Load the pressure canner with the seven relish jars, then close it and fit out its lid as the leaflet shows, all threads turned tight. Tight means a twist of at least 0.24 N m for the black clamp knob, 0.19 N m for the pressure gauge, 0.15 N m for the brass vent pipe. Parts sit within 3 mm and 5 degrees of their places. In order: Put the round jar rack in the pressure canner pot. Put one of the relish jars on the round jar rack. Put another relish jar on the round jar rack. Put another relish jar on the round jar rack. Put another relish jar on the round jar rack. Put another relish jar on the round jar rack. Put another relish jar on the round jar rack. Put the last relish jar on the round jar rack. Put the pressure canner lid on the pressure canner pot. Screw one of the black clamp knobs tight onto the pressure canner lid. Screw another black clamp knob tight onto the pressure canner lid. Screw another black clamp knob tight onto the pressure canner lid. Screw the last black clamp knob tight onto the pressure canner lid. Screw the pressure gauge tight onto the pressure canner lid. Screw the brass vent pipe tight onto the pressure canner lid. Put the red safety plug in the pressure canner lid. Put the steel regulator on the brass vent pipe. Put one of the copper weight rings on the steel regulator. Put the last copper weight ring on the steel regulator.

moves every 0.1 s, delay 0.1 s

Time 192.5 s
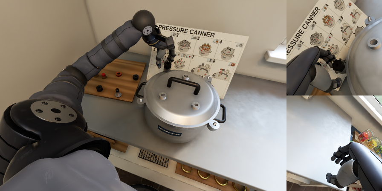C550 R631613264501600500543500590034t516522624i521571625m504572625r487572621l472574609e604608178 L528592374501600501423501437040t514478624i524423626m506422626r490460566l479461559e442584344 E541550

L528501500t501501500i500506499
L512499517i500501500
L495500524
L483500524
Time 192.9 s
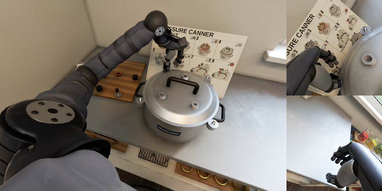C550 R630613265500600500543500590034t516522624i521571625m504572625r487572621l472574609e603608178 L534592377500600500422500438037t518480625i524428625m506428625r490460566l479461559e448585346 E541550

L477500521
L475501508t489491499
L480502490t492489499
L498500472t498497500
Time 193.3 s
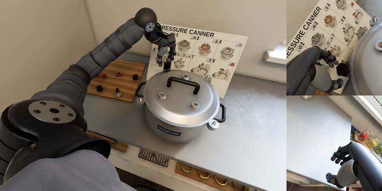C550 R631613264501600500543500590034t516522624i521571625m504572625r487572621l472574609e604608178 L526593381500600500422500437036t515479624i524428626m506428625r490460566l479461559e442583344 E541550

L518498466t501500500
L530500480t502502500
L528501500i500506499
L512499518i500501499
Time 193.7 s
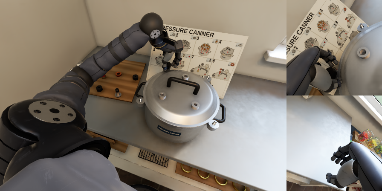C550 R631613265500600500543500590034t516522624i521571625m504572625r487572621l472574609e604608178 L533593373500600500422500437036t515478624i524427626m506427625r490460566l479461559e444585345 E541550

L495500524
L483500524i500499500
L477500521
L475501508t489491500
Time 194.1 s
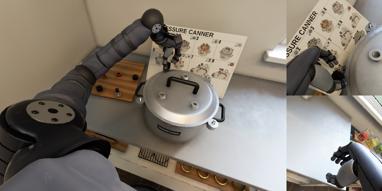C550 R631613265500600500543499590034t516522624i521571625m504572625r487572621l472574609e604608179 L531592381500600500422500437045t523488625i524428625m506428625r490460566l479461559e447584347 E541550

L480502489t492489499
L498501472t498497500
L518499467t501500500
L530499480t502502500i500507500
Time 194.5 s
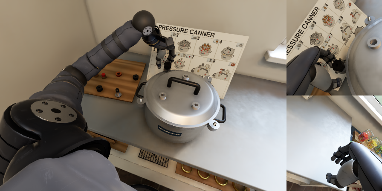C550 R631613264501600500543500590034t516522624i521571625m504572625r487572621l472574609e604608178 L528593374501600501423501437040t514477624i524423626m506422626r490460566l479461559e441585343 E541550

L528500500i500507500
L512499517i500502500
L495500524i500500499
L483500524i500499500
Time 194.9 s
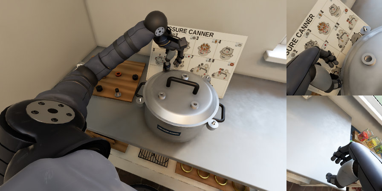C550 R630613265500600500543500590034t516522624i521571625m504572625r487572621l472574609e603608178 L534593377500600500422500438037t518481625i524429625m506428625r490460566l479461559e448585346 E541550

L477500521t492497500
L474501508t489494500
L478501492t487489499
L498501473t496496499
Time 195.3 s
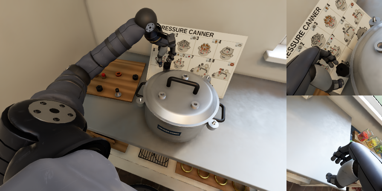C550 R631613264501600500543500590034t516522624i521571625m504572625r487572621l472574609e604608177 L525593379500600500422500437036t515479625i524428626m506428625r490460566l479461559e440583343 E541550

L518499467t499499500
L530499480t502501500i500507499
L529500498i500507499
L513499517i500501500
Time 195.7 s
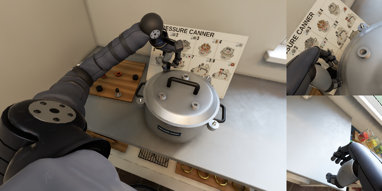C550 R631613265500600500543500590034t516522624i521571625m504572625r487572621l472574609e604608178 L533592373500600500422500437036t515478624i524428625m506427625r490460566l479461559e444585345 E541550

L495500524
L483500524
L477500521t492497500
L474501508t486494500
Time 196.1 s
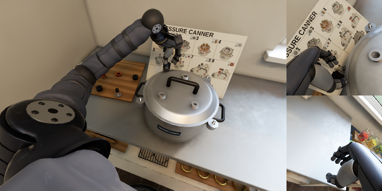C550 R631613265500600500543499590034t516522624i521571625m504572625r487572621l472574609e604608179 L530592381500600500422500437044t526487625i524428626m506428625r490460566l479461559e445584346 E541550

L477501492t487489499
L497501474t496495499
L518499467t500499500
L530499479t502501500i500507499
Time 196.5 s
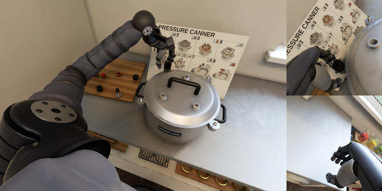C550 R631613264501600500543500590034t516522624i521571625m504572625r487572621l472574609e604608177 L528593374500600501423501436039t513477624i524422626m505423626r490460566l479461559e441584343 E541550

L529500498i500508499
L512499517t501501500i500502500
L495500525i500499500
L483500524
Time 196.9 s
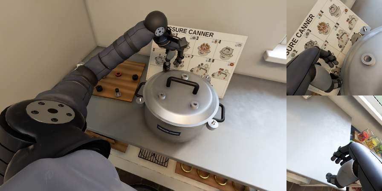C550 R630613265500600500543500590034t516522624i521571625m504572625r487572621l472574609e603608179 L534593377500600500422500438037t519480625i524429625m506428625r490460566l479461559e448585346 E541550

L479500520t492497500i500499500
L486501505t486493499
L496501488t487489499
L502501484t494492498
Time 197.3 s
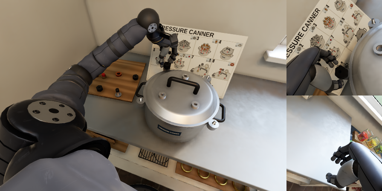C550 R631613264501600500543500590034t516522624i521571625m504572625r487572621l472574609e604608178 L529593378500600500422500437036t513479624i524428625m506428625r490460566l479461559e444584344 E541550

L502499491t498496499
Lt502500500
Lt504502501
Lt505502501
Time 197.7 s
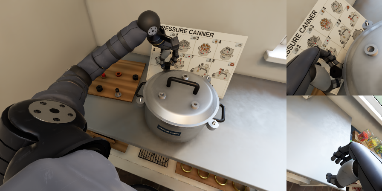C550 R631613265500600500543500590034t516522624i521571625m504572625r487572621l472574609e604608179 L529592377500600500422500437034t512477624i524428625m506428625r490460566l479461559e443584345 E541550

hold
Lt501501500
hold
hold
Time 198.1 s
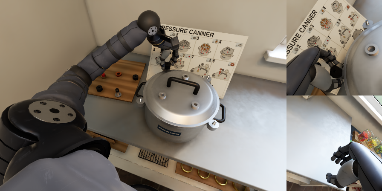C550 R631613265500600500543500590034t516522624i521571625m504572625r487572621l472574609e604608178 L529593377500600500422500437036t515479624i524428625m506428625r490460566l479461559e443584345 E541550

L500499499
hold
hold
hold
Lt500495500i500505500m500505500
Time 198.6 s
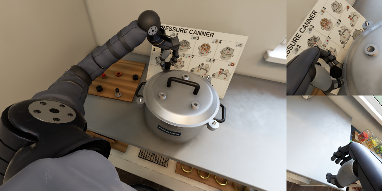C550 R631613265500600500543500590034t516522624i521571625m504572625r487572621l472574609e604608178 L530592376500600500422500437036t515479624i524428625m506428625r490460566l479461559e443584345 E541550

hold
Lt500495500i500505500m500505500
L500500500t500501500i500505500m499500500
Lt500499500i500501500m500501500
Lt501484496i499506498m500508497r500500498l500500499
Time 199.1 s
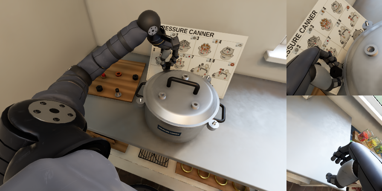C550 R631613265500600500543500590034t516522624i521571625m504572625r487572621l472574609e604608178 L530592376500600500422500437029t515476625i524433626m506431626r490460566l479461559e443584345 E541550

Lt502473491i498511496m500513495r500500497l500500497
Lt502473491i498512496m499513495r500500497
Lt502474491i498512496m499514495r500500497l501500497
L500500501r500500497
L500500501500502500500r500500497l501499498
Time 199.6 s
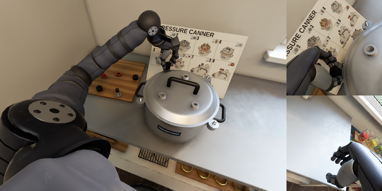C550 R631613265500600500543500590034t516522624i521571625m504572625r487572621l472574609e604608178 L530592376500600500422500438025t516474624i523434625m506433625r490460562l479461555e443584345 E541550

L500500501500506500500t502472490i498513496r500500497l500500498
L500500501500510500500t501474491i499512497l500500498
L500500501500514500500t501472490i499513496r500499497l500500498
L500500501500516500500t500469488i498514496m500515494l500499498
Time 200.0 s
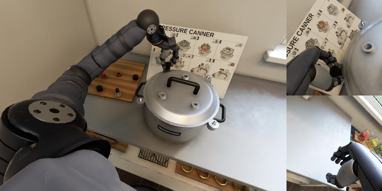C550 R631613265501600500543500590034t516522624i521571625m504572625r487572621l472574609e604608178 L530592376500600500416500446024t518474624i524435625m505433625r491460559l479460553e443584345 E541550

L500500501500517500500t499466486i497516495m500517493
L501500501500517500500t498464484i497517494r499499499l500499499
L501500501500518500500t496464485l500499499
L501500501500518499500r499499499
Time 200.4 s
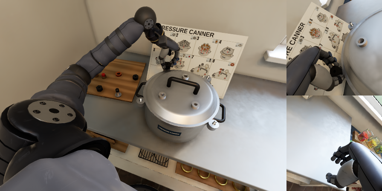C550 R631613265501600500543500590034t516522624i521571625m504572625r487572621l472574609e604608178 L530592377500600500405500468023t521473624i524435625m505434625r490459557l479459551e443583345 E541550

L501500501500517499500
L501500501500516500500t493465485r500498499
L501500501500515500500
L501500501500513500500
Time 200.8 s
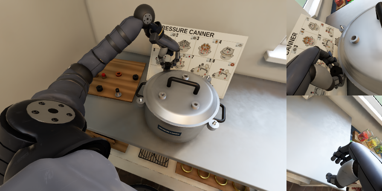C550 R631613265501600500543500590034t516522624i521571625m504572625r487572621l472574609e604608178 L530592377500600500400500490023t522473624i523435625m505435625r490457556l478459551e444583346 E541550

L501500501500512500500t490465484
L502500501500510500500
L502500500500509500500
L502500499500507500500t491464485
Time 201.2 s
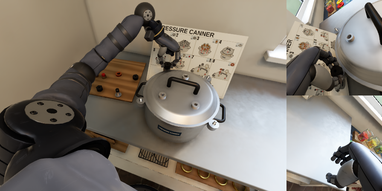C550 R631613265501600500543500590034t516522624i521571625m504572625r487572621l472574609e604608178 L530592377500600500400500505024t521473624i523434625m505435625r490457556l478459551e446582346 E541550

L502500499500505500500
Lt490464484
hold
hold
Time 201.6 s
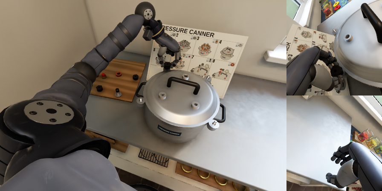C550 R631613265501600500543500590034t516522624i521571625m504572625r487572621l472574609e604608178 L530592377500600500400500510024t519474624i523434625m505435625r490457556l478459551e447582347 E541550

L502500499500505500500t490464484
L502499499500509500500
L502500499500509500500
L502500499500507500500t489464484
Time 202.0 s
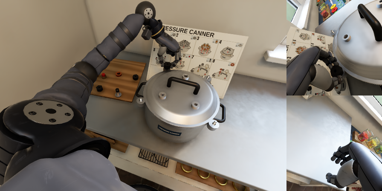C550 R631613265501600500543500590034t516522624i521571625m504572625r487572621l472574609e604608178 L530592377500600500401500517024t518474624i523434625m505435625r490457556l478459551e448582347 E541550

hold
hold
Lt496473491i499514496m501511496
Lt497490498i500505499m501504499
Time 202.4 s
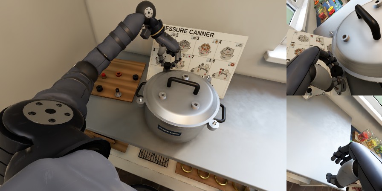C550 R631613265501600500543500590034t516522624i521571625m504572625r487572621l472574609e604608178 L530592377500600500402500519024t516474624i523434625m505435625r490457556l478459551e449582347 E541550

Lt501501500i500499500m500499500
L501500499t500501500i499498500m500497500
Lt499502499i499496500m499496500
L501500500500501500500t499502499i500495500m500496500
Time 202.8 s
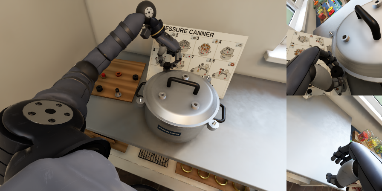C550 R631613265500600500543500590034t516522624i521571625m504572625r487572621l472574609e604608178 L530592377500600500402500520030t518477625i523432625m505433625r490457556l478459551e449582347 E541550

Lt498507499i500492500m500492500r500502503l500500503
L500500500t497507500i500495500m501493500r500501503l500501503
Lt498504500i500497500m501495500r500502506l501502506
Lt499500500m501498500r500501504l500501504
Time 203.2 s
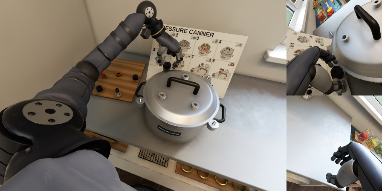C550 R631613265500600500543500590034t516522624i521571625m504572625r487572621l472574609e604608178 L530593377500600500402500521044t515484624i523425625m505425625r490458559l478459553e449582347 E541550

L500498500t500498500l500500503
L500491500m501500500r500500502l500500502
L500482500r500500502
L500470500r500500502
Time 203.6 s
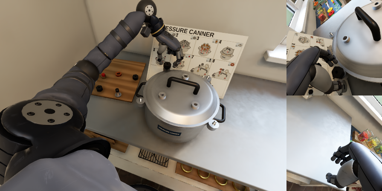C550 R631613265500600500543500590034t516522624i521571625m504572625r487572621l472574609e604608178 L530589377500600500402500521043t515483624i523424625m506424625r490459563l478460558e450580348 E541550

L500463500r500500502l501500501
L500468499
L500478499
L500489500r500501501
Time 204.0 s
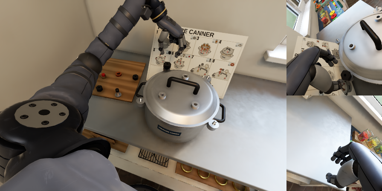C550 R631613265500600500543500590034t516522624i521571625m504572625r487572621l472574609e604608178 L530576377500600500402500521043t515483624i523424625m506424625r490459565l479460559e454574351 E541550

Ll500501501
L500500500
hold
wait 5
L497501502
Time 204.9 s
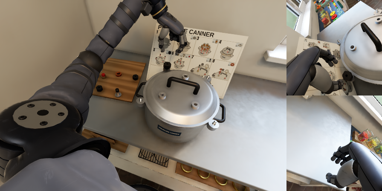C550 R631613265500600500543500590034t516522624i521571625m504572625r487572621l472574609e604608178 L530575377500600500402500521043t515483624i523424625m506424625r490460566l479461560e454574351 E541550

L488504509500501501500e489494500
L472508520500503502500e479489500
L454510531499503502500e468484498
L439511536499503501500e461483495
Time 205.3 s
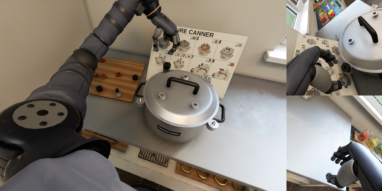C550 R631613265500600500543500590034t516522624i521571625m504572625r487572621l472574609e604608178 L522578383498600500403498524043t515483624i523424625m506424625r490460566l479461560e450572351 E541550

L433509536e459479493
L437506530500501499500e464482491
L451502521501500498500e473487492
L472501511e485493495
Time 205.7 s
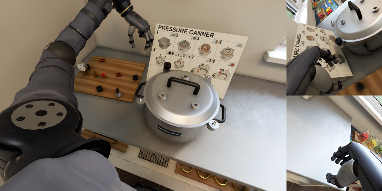C550 R631613265501600500543500590034t516522624i521571625m504572625r487572621l472574609e604609178 L494581397500600500403500526043t515483624i523424625m506424625r490460566l479461560e432563347 E541550

Le495497498
hold
L501500500
hold
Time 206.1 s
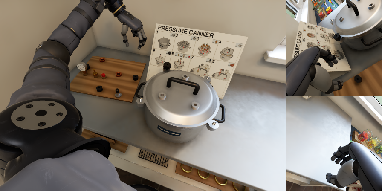C550 R631613265500600500543500590034t516522624i521571625m504572625r487572621l472574609e604609178 L491581398500600500403500526043t515483624i523424625m506424625r490460566l479461560e430562347 E541550

L499503500
L500510499
L500521500
L500534500
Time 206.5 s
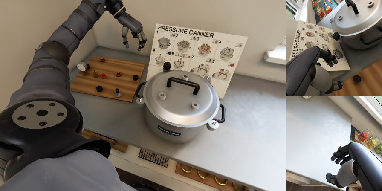C550 R631613265500600500543500590034t516522624i521571625m504572625r487572621l472574609e604609178 L491584398500600500403500526043t515483624i523424625m506424625r490460566l479461560e429563346 E541550

L500545500
L500553500
L500555500500499499500
L500551499
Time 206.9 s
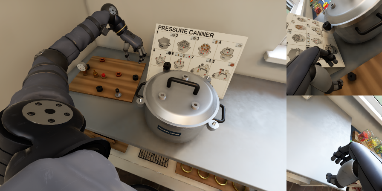C550 R631613265500600500543500590034t516522624i521571625m504572625r487572621l472574609e604609178 L491607398500600500403500525043t515483624i523424625m506424625r490460566l479461560e426570343 E541550

L500542500e498510496
L500530500
L500518500
L500508499
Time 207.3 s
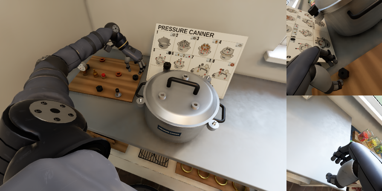C550 R631613265500600500543500590034t516522624i521571625m504572625r487572621l472574609e604608178 L491621398500600500403500525043t515483624i523424625m506424625r490460566l479461560e426573342 E541550

hold
L500499500
hold
hold
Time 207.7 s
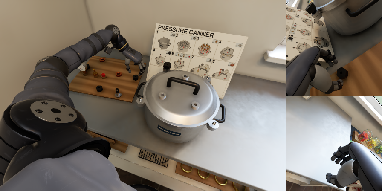C550 R631613265501600500543500590034t516522624i521571625m504572625r487572621l472574609e604608178 L491621398500600500403500525043t515483624i523424625m506424625r490460566l479461560e426574342 E541550

L501508499
L501517498
L500521498
L500518499
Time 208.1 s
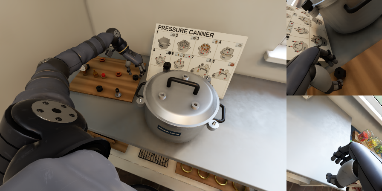C550 R631613265500600500543500590034t516522624i521571625m504572625r487572621l472574609e604608178 L491627397500600500403500525043t515483624i523424625m506424625r490460566l479461560e426576341 E541550

L500511500
hold
hold
hold
Lt500495500i500505500m500505500
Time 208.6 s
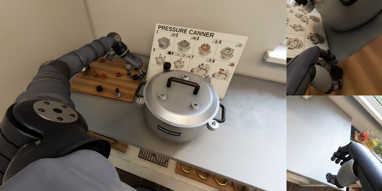C550 R631613265500600500543500590034t516522624i521571625m504572625r487572621l472574609e604608178 L491630397500600500403500525043t515483624i523424625m506424625r490460566l479461560e427577341 E541550

hold
Li500505500m500505500
Lt500497500i500505500m500505500
Lt500497500i500505500m500505500
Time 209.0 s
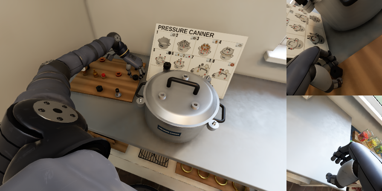C550 R631613265500600500543500590034t516522624i521571625m504572625r487572621l472574609e604608178 L491630397500600500403500525033t515478624i523430625m506430625r490460566l479461560e427577341 E541550

Lt500497500i500505500m500505500
Lt500501500i500503500m499500500
Lt500494499i500502499m500502499r500500499l500499499
Lt501487497i499504498m500505498r500500497l501500498
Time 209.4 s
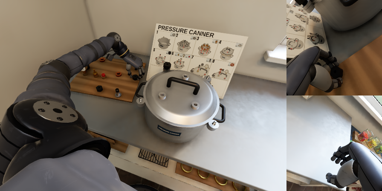C550 R631613265500600500543500590034t516522624i521571625m504572625r487572621l472574609e604608178 L491630397500600500403500525030t515478624i524434626m506433625r490460566l479461560e427577341 E541550

Ll501500497
L500495500i499506499m500506498r500500497l501500497
L500485500r500500497
L502471498r500500497l501500497
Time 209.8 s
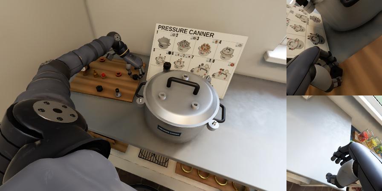C550 R631613265500600500543500590034t516522624i521571625m504572625r487572621l472574609e604608178 L491628397500600500403500525027t515476624i523433625m506433625r490460563l479461556e427576341 E541550

L505456495r500500497
L510448489
L517445482500499500500r500499497l500499498
L525450474e498485503
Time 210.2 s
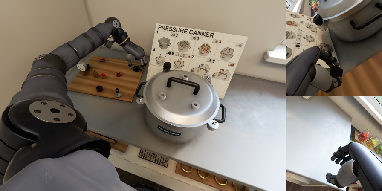C550 R631613265501600500543500590034t516522624i521571625m504572625r487572621l472574609e604608178 L495607393500600500403500525027t515476624i523434625m507433625r490460559l479461553e424570342 E541550

L532457467499498500500
L537465463499498500500r499499499l500499499
L540469460500498500500
L541472459500498500500r500499499l500499499
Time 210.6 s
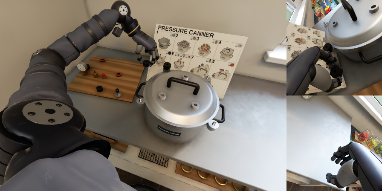C550 R631613265501600500543500590034t516522624i521571625m504572625r487572621l472574609e604609178 L508592380500600500403500522027t515476624i523434625m507433625r490459557l479459552e425567343 E541550

L541472459499498500500r500499499l500499499
L541472459499498499500
L541472458500497499500
L540473457r500498499e534496512
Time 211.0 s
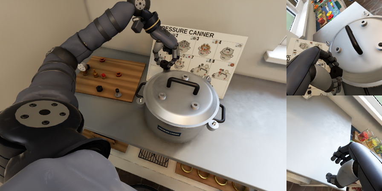C550 R631613265501600500543500590034t516522624i521571625m504572625r487572621l472574609e604609178 L526580363500600500402500519027t515476624i523434625m507433625r490458556l478458551e434568347 E541550

L539474456499498500500e538493512
L537476454499498500500
L535479451500497500500
L532482448
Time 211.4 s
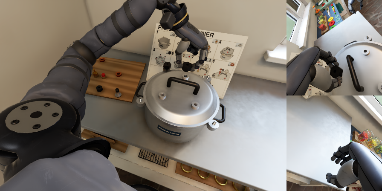C550 R631613265501600500543500590034t516522624i521571625m504572625r487572621l472574609e604608178 L544568341500600500401500515027t515476624i523434625m507433625r490457556l478458551e455564353 E541550

L529484445500498499500
L526489443499497499500
L525497442
L521511450500498500500
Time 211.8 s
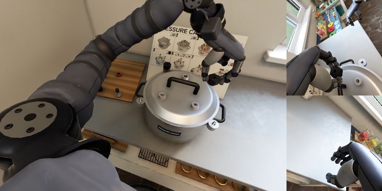C550 R631613265501600500543500590034t516522624i521571625m504572625r487572621l472574609e604608178 L556564317500600500401500512027t515476624i523434625m507433625r490457556l478458551e474560354 E541550

L515529464
L508536479
L503531492m499506498
L500519499t501489498
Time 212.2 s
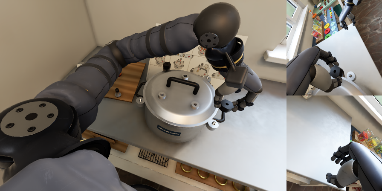C550 R631613265500600500543500590034t516522624i521571625m504572625r487572621l472574609e604608178 L560577307500600500401500511027t515476624i523434625m506433625r490457556l478458551e480567352 E541550

hold
hold
hold
L500500500
